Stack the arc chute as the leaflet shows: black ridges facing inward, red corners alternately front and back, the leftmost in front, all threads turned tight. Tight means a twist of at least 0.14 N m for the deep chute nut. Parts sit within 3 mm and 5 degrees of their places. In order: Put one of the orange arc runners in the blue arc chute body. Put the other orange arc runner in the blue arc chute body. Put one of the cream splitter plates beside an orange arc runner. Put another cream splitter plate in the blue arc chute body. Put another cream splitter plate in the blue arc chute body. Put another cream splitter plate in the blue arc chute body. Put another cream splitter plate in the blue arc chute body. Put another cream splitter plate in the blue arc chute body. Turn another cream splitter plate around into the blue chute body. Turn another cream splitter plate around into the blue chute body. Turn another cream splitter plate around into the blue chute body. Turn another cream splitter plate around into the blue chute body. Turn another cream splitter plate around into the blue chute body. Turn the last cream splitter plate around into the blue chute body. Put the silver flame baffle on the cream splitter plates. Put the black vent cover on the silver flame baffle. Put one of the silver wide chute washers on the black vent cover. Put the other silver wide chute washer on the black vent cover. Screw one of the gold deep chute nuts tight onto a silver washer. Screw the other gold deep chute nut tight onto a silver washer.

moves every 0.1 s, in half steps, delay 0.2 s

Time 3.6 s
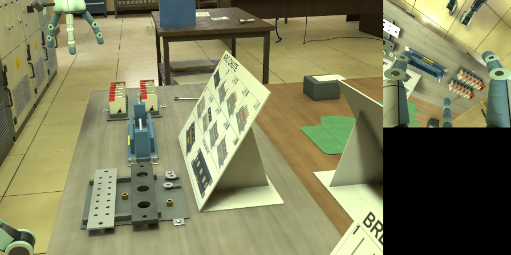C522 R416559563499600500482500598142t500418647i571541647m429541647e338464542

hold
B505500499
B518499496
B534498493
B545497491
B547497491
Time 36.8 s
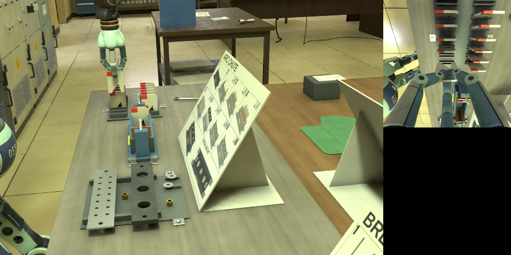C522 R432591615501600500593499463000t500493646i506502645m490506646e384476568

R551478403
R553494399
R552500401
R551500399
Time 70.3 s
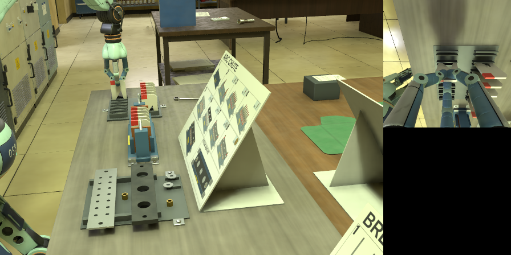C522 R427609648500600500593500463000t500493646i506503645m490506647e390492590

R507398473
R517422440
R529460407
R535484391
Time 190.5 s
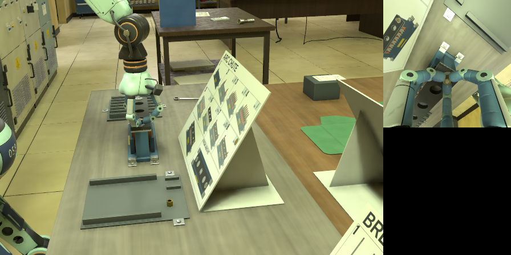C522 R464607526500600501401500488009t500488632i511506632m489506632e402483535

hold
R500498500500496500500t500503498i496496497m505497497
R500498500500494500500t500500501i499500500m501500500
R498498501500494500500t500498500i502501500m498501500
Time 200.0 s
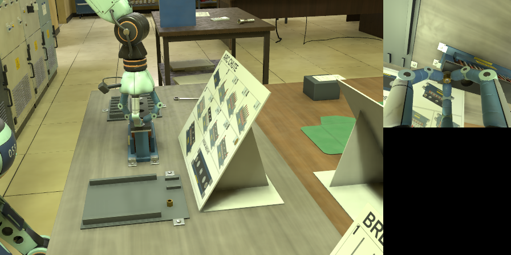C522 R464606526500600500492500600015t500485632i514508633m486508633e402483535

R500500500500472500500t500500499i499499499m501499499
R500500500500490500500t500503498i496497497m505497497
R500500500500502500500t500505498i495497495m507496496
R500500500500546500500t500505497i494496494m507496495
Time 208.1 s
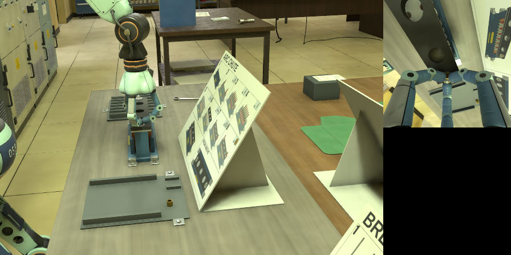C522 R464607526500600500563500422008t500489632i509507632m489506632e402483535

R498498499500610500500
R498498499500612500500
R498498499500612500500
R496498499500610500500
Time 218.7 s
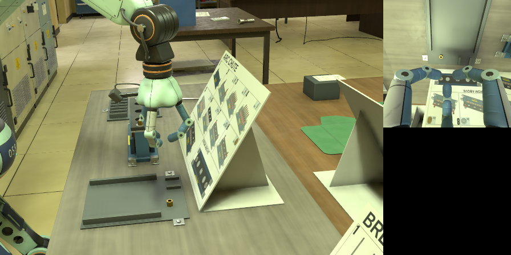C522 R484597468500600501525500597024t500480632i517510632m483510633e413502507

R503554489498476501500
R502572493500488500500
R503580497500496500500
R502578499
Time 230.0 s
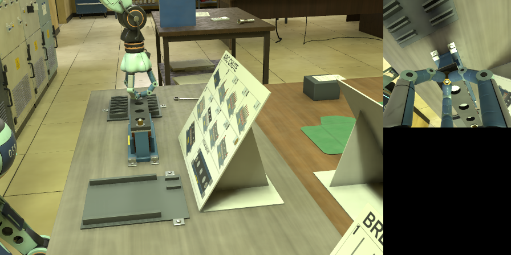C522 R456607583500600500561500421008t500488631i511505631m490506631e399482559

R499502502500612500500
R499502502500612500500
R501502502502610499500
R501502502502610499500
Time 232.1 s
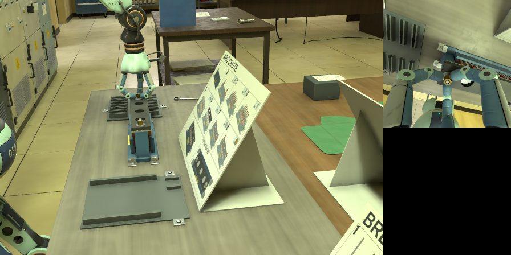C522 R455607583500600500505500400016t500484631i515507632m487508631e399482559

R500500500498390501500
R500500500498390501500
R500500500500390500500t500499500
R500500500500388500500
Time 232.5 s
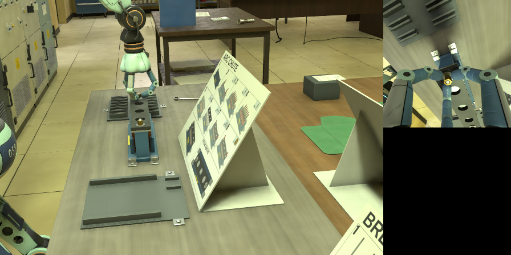C522 R455607583500600500579500438019t500483632i515509633m485508632e398482559

R500500500498388501500
R500500500498388501500
R500500500500390500500
R500500500500390500500
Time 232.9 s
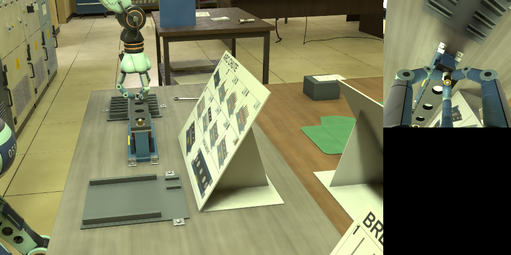C522 R455607583500600500598500519020t500482632i516509633m485508632e398482559

R500500500498390501500
R500500500498390501500
R500500500498388501500
R502500499500386500500
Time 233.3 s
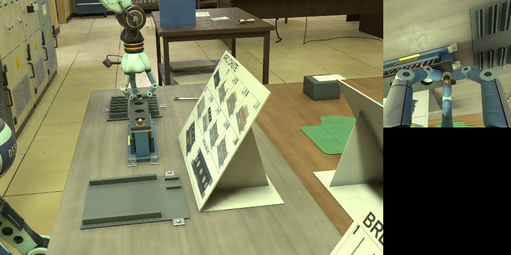C522 R455607583500600500551500586020t500482632i516509633m485508632e398482559

R500500500500388500500
R500500500498388501500t500505500i496497500m504498500
R500500500498388501500
R500500500500396500500t500505500i495497500m504498500
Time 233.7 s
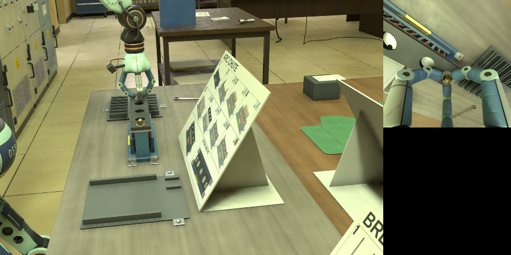C522 R455607583500600500468500595020t500482632i516509633m485508632e399482559

R500500500500434500500t500499500i495498500m504498500
R500500500500474500500i499500500m504498500
R501500502500490500500t500502499i497498498m503499498
R500500500500502500500t500506497i493496494m506497495
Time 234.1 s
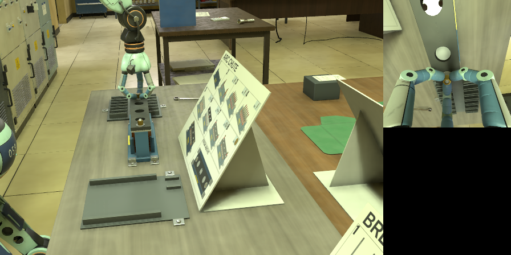C522 R455607583500600500414500551011t500486633i511507633m489507633e399482559

R500500500500546500500t500509495i489494491m509495492
R500500500500590500500m510495492
R500500500500610500500m509495493
R500498500500614500500
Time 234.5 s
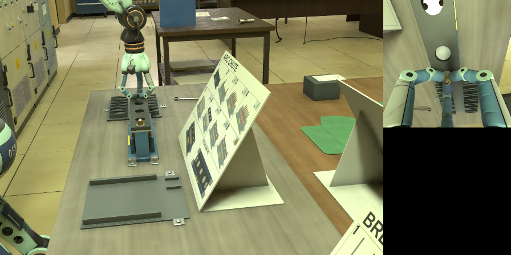C522 R455607583500600500420500560008t500487632i511506632m490506632e399482559

R500498500502616499500
R498498501502614499500i490495493
R498498501500614500500
R498498501500614500500
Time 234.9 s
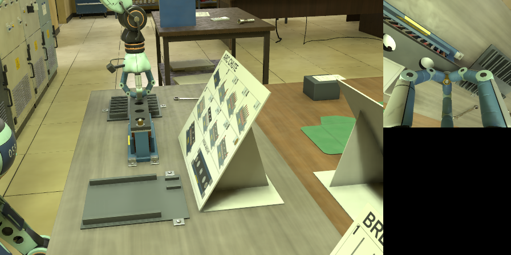C522 R456607583500600500492500600008t500487632i510506632m490506632e399482559

R498498501500614500500
R498498501500614500500
R498498501502612499500
R498498501502616499500
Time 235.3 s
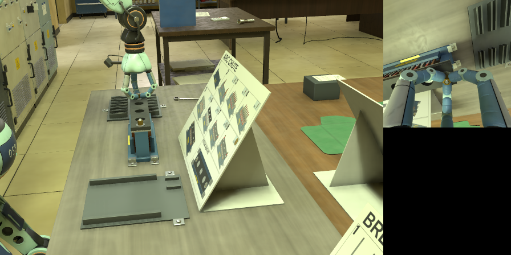C522 R456607583500600500572500570008t500488632i510506632m490506632e399483559

R498498501500614500500
R499498502500614500500
R499498502500614500500
R499498502500612500500
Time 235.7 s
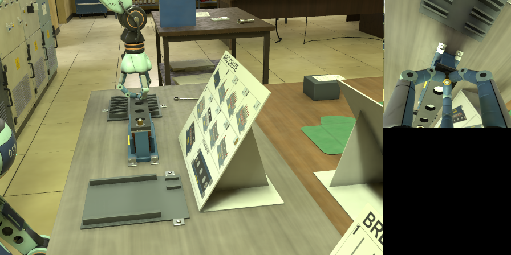C522 R456607583500600500600500491008t500488632i510506632m490506632e399483559

R499498502499614498500
R499498502501616498500
R501498502502616499500
R500498500500614500500
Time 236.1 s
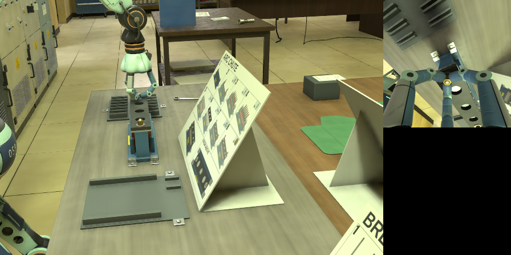C522 R456607583500600500557500418008t500488632i510507632m490506632e399483559

R501498502500614500500
R501498502500614500500
R500498500500612500500
R500498500500606500500
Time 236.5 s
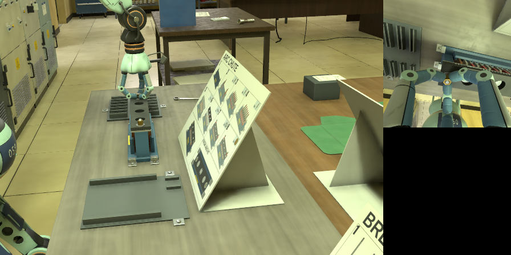C522 R456607583500600500473500404008t500488632i510507632m490506632e399483559

R500498500500568500500
hold
hold
hold
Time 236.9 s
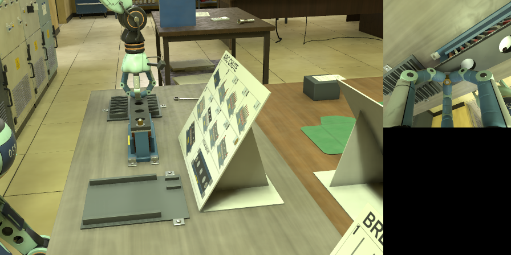C522 R456607583500600500416500445008t500488632i510506632m490506632e399483559

hold
hold
R498496501
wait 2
R500496500500498500500t500505496i492496494m507496495
R500496500500494500500t500502499i497499499m503499499
R501496502499494498500t500499500i501500500m499500500
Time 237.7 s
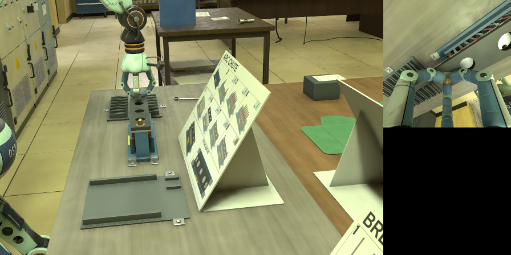C522 R455607583500600500416500446008t500488632i510506632m490506632e399482559

R500496500499486498500t500497500i503501500m497501500
R498498501500448500500t500495500i504502499m496502499
R500500500501410502500
R500502500500392500500t500498500
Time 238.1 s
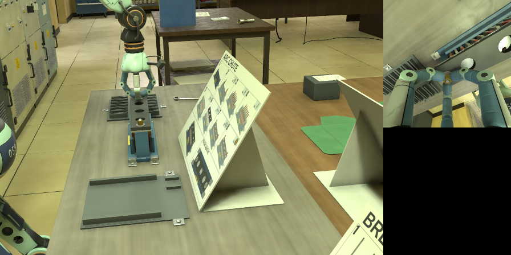C522 R456607583500600500420500440012t500486632i512508633m488507633e398482559

R500502500500390500500
R500500500498390501500
R500500500498386501500m499500500
R500500500500386500500
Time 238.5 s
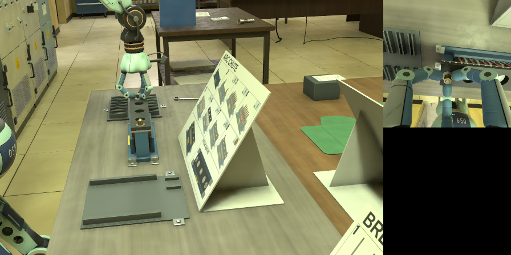C522 R455607583500600500482500402019t500483632i515509632m486508632e398482559

R500500500500390500500
R500500500500390500500
R500500500500388500500
R500500500500388500500
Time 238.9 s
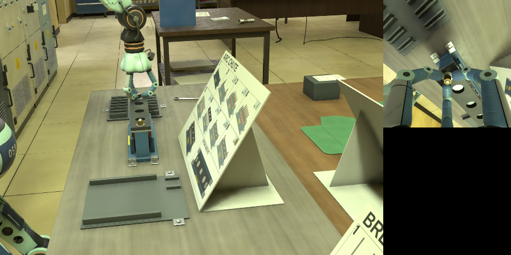C522 R455607583500600500563500423019t500482632i515509633m485508632e398482559

R500500500498390501500
R500500500498388501500
R500500500500388500500
R500500500500390500500
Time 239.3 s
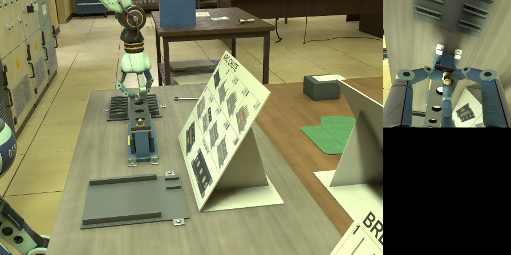C522 R455607583500600500600500497019t500482632i515509633m485508632e398482559

R500500500498388501500
R500500500498388501500
R500500500500390500500
R500500500500388500500
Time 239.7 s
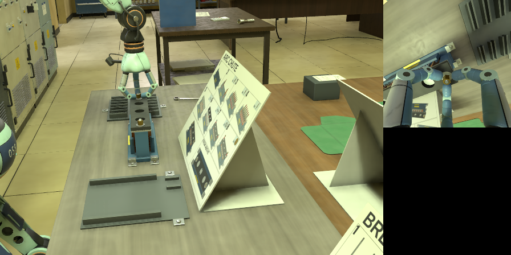C522 R455607583500600500567500574019t500482632i515509633m485508632e398482559

R500500500498388501500
R500500500498388501500
R500500500500386500500t500505500i496497500m504498500
R500500500500390500500
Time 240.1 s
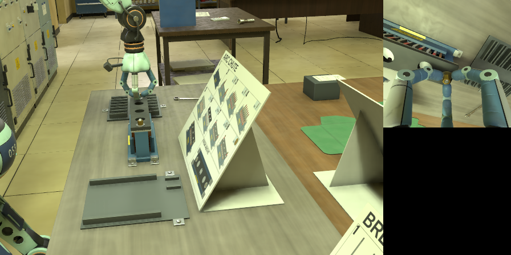C522 R455607583500600500490500599019t500482632i515509633m485508632e398482559

R500500500500396500500i496497500
R500500500500432500500t500498500i496497500m504498501
R500500500500472500500i499500500
R500500500500490500500t500501500i499499499m500500499
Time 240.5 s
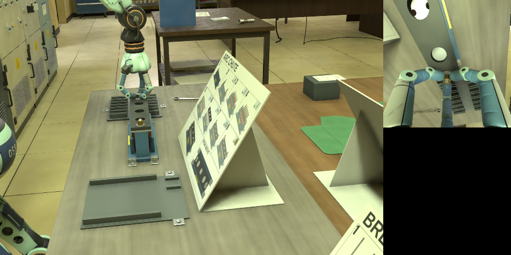C522 R455607583500600500419500559012t500486633i512507633m488507632e399482559

R500500500500502500500t500505498i495497496m504498496
R500500500500546500500t500508496i491495493m508496493
R500500500500590500500t500506496i492496494m507496495
R500498500500610500500
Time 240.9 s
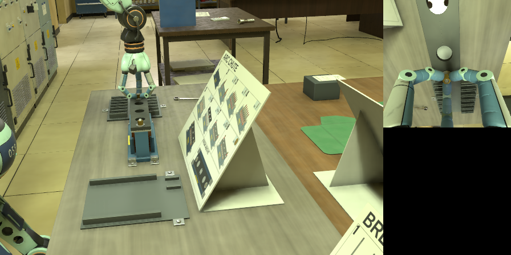C522 R455607583500600500412500548010t500486633i511506633m489506632e399482559

R500498500500614500500t500506496i492495494m507495494
R500498500500614500500i491495493m509495494
R500498500500614500500t500507496i490494493m509495493
R500498500500614500500
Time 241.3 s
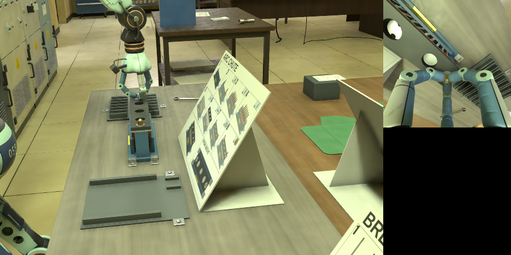C522 R455607583500600500471500596008t500487632i510506632m490506632e399482559

R498498501502614499500
R498498501502614499500
R498498501500614500500
R498498501500616500500
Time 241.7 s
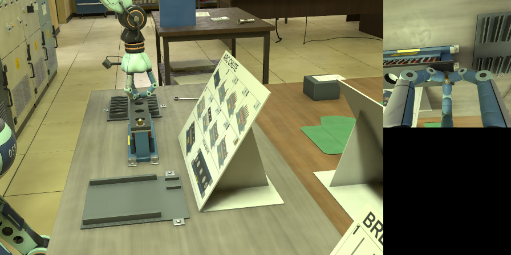C522 R456607583500600500554500584008t500487632i510506632m489506632e399482559

R498498501500614500500
R498498501502614499500
R498498501502614499500
R498498501500614500500
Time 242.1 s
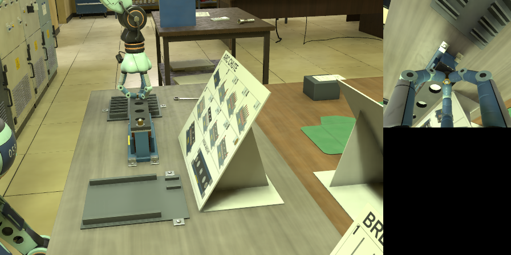C522 R456607583500600500599500512008t500488632i509506632m489506632e399482559

R498498501500614500500
R498498501500614500500
R498498501500614500500
R499498502500614500500
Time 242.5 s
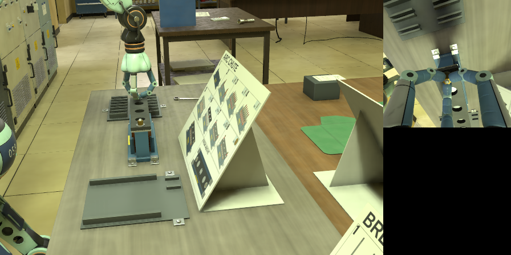C522 R456607583500600500573500432008t500488632i510507632m489506632e399482559

R499498502502614499500
R499498502501616498500
R499498502500614500500
R499498502500616500500
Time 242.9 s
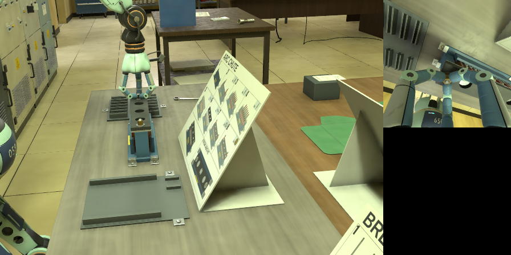C522 R456607583500600500494500400008t500488632i510507632m490506632e399482559

R499498502500606500500
R499498502500566500500
hold
hold
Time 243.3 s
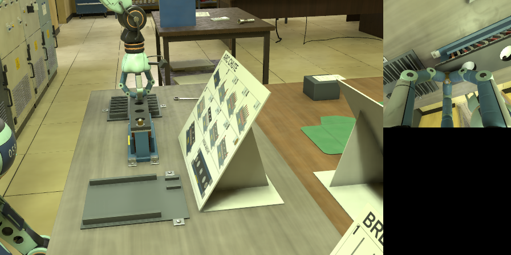C522 R455607583500600500422500438008t500488632i510506632m490506632e399482559

hold
R501498502500496500500t500503498i494497496m505497497
R501496502500494500500t500501500i499500500m501500500
R499498502500492500500t500498500i502501500m498501500
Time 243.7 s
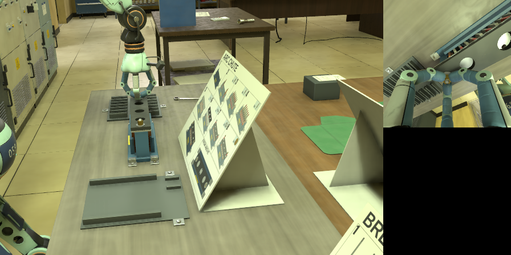C522 R455607583500600500416500446008t500488632i510506632m490506632e399482559

R499498502500484500500t500496500i504502500m496502500
R500500500500448500500t500496499i503501499m496502499
R500500500500410500500
R500500500500392500500i502501500
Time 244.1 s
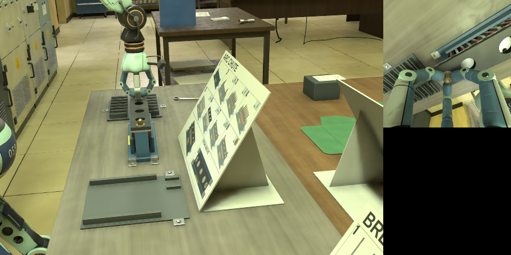C522 R455607583500600500423500436015t500485632i513508633m487508632e399482559

R500500500500388500500m499500501
R500500500500390500500t500499501
R500500500500388500500
R500500500500386500500
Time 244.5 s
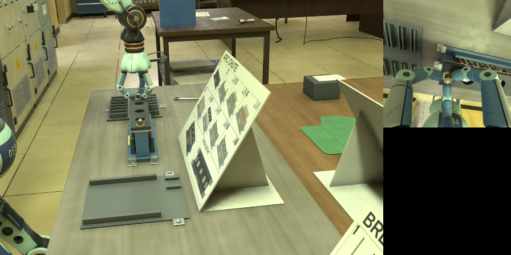C522 R455607583500600500493500400019t500483632i515509633m485509632e399482559

R499500498500386500500
R500500500500388500500
R500500500500390500500
R500500500500388500500
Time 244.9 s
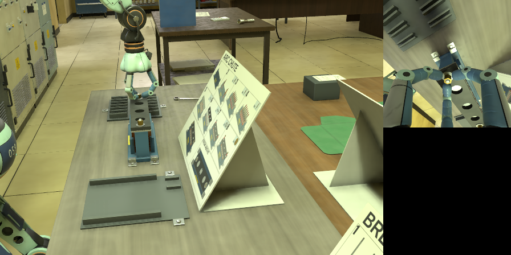C522 R455607583500600500571500430020t500482633i516509633m485509633e398482559

R500500500500388500500
R500500500498390499500
R500500500498386499500
R500500500500388500500
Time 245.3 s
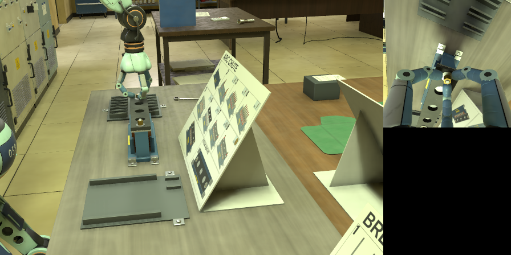C522 R455607583500600500600500507020t500482633i516509633m485509633e398482559

R500500500501390502500
R502500499498390501500
R500500500498388501500
R500500500500388500500
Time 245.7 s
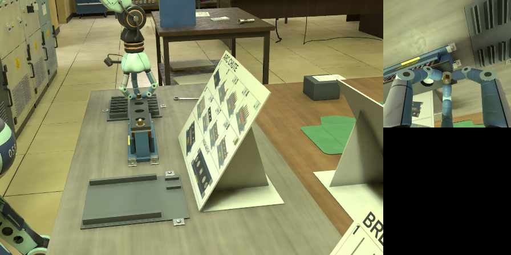C522 R455607583500600500559500580020t500482633i516509633m485509633e398482559

R500500500500388500500
R500500500500388500500
R500500500500388500500t500505500i495497500m504498500
R500500500498388501500
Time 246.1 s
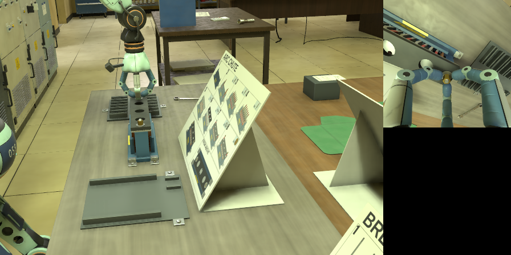C522 R455607583500600500478500598020t500482633i516509633m485509633e398482559

R500500500498396499500t500505500m504498500
R500500500500432500500t500499500i495497500m504497500
R500500500500472500500i500499499m504497500
R500500500500490500500t500502498i497498497m502499498
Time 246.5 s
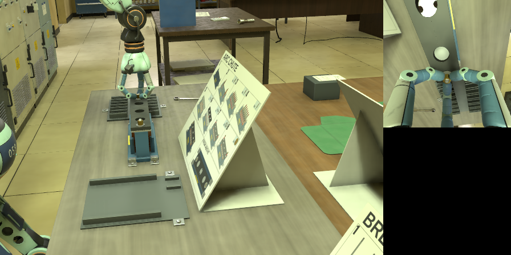C522 R455607583500600500416500554011t500486633i512507633m488507633e398482559

R500500500500502500500t500506497i494496495m506497495
R500500500500546500500t500509495i490494492m509496492
R500500500500592500500t500506497i492495495m507496495
R500500500502610499500i492495494m507496495
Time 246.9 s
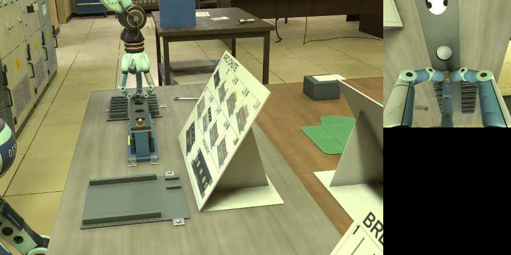C522 R455607583500600500415500553009t500487632i511506633m490506632e398482559

R500498500502612499500t500506496i491495493m508495494
R500498500500616500500t500507495i490494492m509495493
R500498500500614500500
R498498501500614500500m510495493
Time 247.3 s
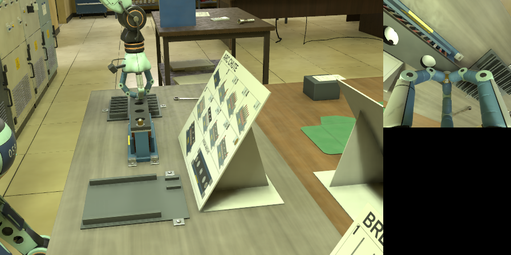C522 R456607583500600500482500598008t500487632i510506632m490505632e398482559

R498498501500616500500
R498498501502612499500
R498498501502614499500
R498498501500616500500
